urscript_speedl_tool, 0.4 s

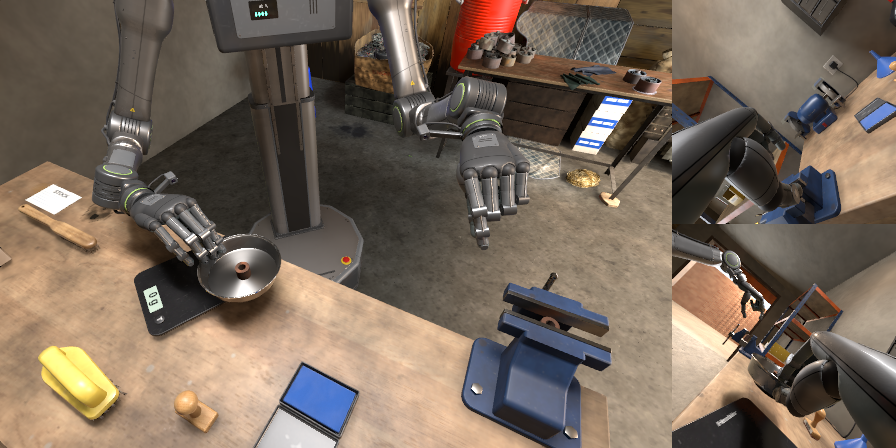R -238 486 416, 61 69 -40, 60 -73 -33, 0, tips 19 46 147, 26 63 150, 5 63 150, -15 72 144, -32 60 130. L 222 378 355, 9 79 -61, 27 57 78, 38, tips 18 -17 148, 18 -95 149, 7 -52 88, -11 -48 79, -25 -47 70. Camera 1463, 0 71 71, 100 1 0

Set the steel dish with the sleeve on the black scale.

speedl(in_tool([-0.028, -0.124, -0.124, 0.00, 0.00, 0.00]), a=5) # right
rq_move(255) # right
set_thumb([0.000, 0.000, 0.000]) # right
set_index([0.000, 0.000, 0.000]) # right
set_middle([0.000, 0.000, 0.000]) # right
set_ring([0.000, 0.000, 0.000]) # right
set_little([0.000, 0.000, 0.000]) # right
speedl(in_tool([0.001, 0.000, 0.000, 0.00, 0.00, 0.00]), a=5) # left
rq_move(169) # left
set_thumb([0.000, 0.000, 0.000]) # left
set_index([0.000, 0.000, 0.000]) # left
set_middle([0.000, 0.000, 0.000]) # left
set_ring([0.000, 0.000, 0.000]) # left
set_little([0.000, 0.000, 0.000]) # left
